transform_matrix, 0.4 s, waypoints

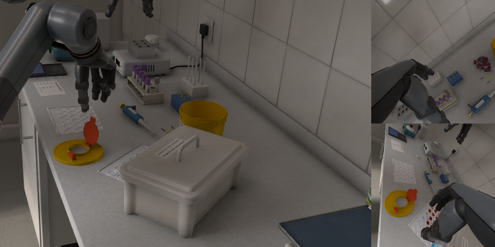R 431 -264 197, 0 -2 -100, 66 75 -1, 51, tips 17 13 124, 27 80 125, 6 81 125, -13 40 66. L 625 89 301, 0 0 -100, -100 0 0, 96, tips 17 13 122, 29 -106 123, 6 -107 125, -18 -107 121. Camera 170 -1308 652, 39 82 -42, 92 -39 8
right matrix: -0.754 0.657 0.003 0.431 0.657 0.754 -0.016 -0.264 -0.013 -0.010 -1.000 0.197; gripper: 0.051; thumb: 0.017 0.013 0.124; index: 0.027 0.080 0.125; middle: 0.006 0.081 0.125; ring: -0.013 0.040 0.066
left matrix: 0.000 -1.000 0.000 0.625 -1.000 0.000 0.001 0.089 -0.001 0.000 -1.000 0.301; gripper: 0.096; thumb: 0.017 0.013 0.122; index: 0.029 -0.106 0.123; middle: 0.006 -0.107 0.125; ring: -0.018 -0.107 0.121

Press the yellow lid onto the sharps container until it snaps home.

right matrix: -0.904 0.427 0.009 0.428 0.427 0.904 -0.008 -0.217 -0.012 -0.003 -1.000 0.151; gripper: 0.054; thumb: 0.017 0.011 0.124; index: 0.027 0.082 0.125; middle: 0.006 0.082 0.125; ring: -0.013 0.040 0.067
left matrix: 0.000 -1.000 -0.001 0.625 -1.000 0.000 0.000 0.089 0.000 0.001 -1.000 0.302
